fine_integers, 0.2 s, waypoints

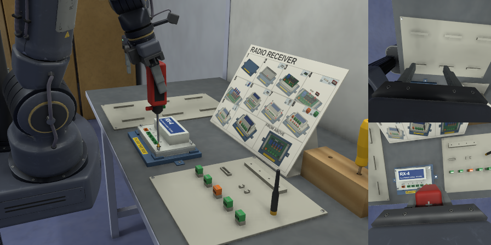R 338 -63 210, 31 0 -95, 0 -100 0, 42. L 393 326 166, 0 0 -100, 100 -1 0, 72. Base. Camera 82 -869 443, 35 86 -37, 93 -37 0
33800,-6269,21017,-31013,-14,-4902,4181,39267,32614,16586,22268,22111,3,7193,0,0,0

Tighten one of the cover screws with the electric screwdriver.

33778,-6272,19762,-31030,-230,-4867,3190,39286,32556,16595,22305,22126,-39,7193,24,-7,0
